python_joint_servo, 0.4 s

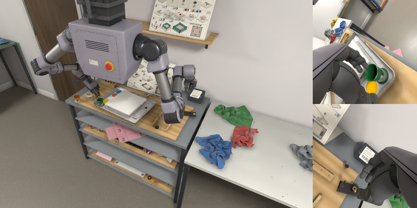R joints -13 22 131 16 -84 15, 381 -330 252, -9 0 -100, 100 0 -9, 21, tips 15 29 124, 22 65 125, 5 65 125, -11 40 66, -27 38 59. L joints -29 51 106 89 -67 -116, 242 377 108, 24 -11 -96, 31 95 -3, 56, tips 15 -11 124, 24 -82 125, 5 -82 125, -11 -40 66, -27 -38 59. Torso joints 737. Base. Camera -763 -566 1019, 73 30 -61, 39 -92 2
right.servo_j([-0.228, 0.389, 2.287, 0.278, -1.468, 0.253])
right.gripper.move(0.021)
right.move_thumb(0.015, 0.029, 0.124)
right.move_index(0.022, 0.065, 0.125)
right.move_middle(0.005, 0.065, 0.125)
right.move_ring(-0.011, 0.040, 0.066)
right.move_little(-0.027, 0.038, 0.059)
left.servo_j([-0.512, 0.889, 1.857, 1.557, -1.173, -2.021])
left.gripper.move(0.056)
left.move_thumb(0.015, -0.011, 0.124)
left.move_index(0.024, -0.082, 0.125)
left.move_middle(0.005, -0.082, 0.125)
left.move_ring(-0.011, -0.040, 0.066)
left.move_little(-0.027, -0.038, 0.059)
torso.move(0.737)
base.move(0.000, 0.000, 0.000)

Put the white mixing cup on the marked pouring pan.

right.servo_j([-0.228, 0.388, 2.287, 0.277, -1.469, 0.253])
right.move_thumb(0.015, 0.028, 0.124)
right.move_index(0.022, 0.066, 0.125)
right.move_middle(0.005, 0.066, 0.125)
right.move_ring(-0.012, 0.040, 0.066)
left.servo_j([-0.376, 0.982, 1.692, 1.633, -1.289, -1.813])
left.gripper.move(0.057)
left.move_thumb(0.015, -0.010, 0.124)
left.move_middle(0.005, -0.083, 0.125)
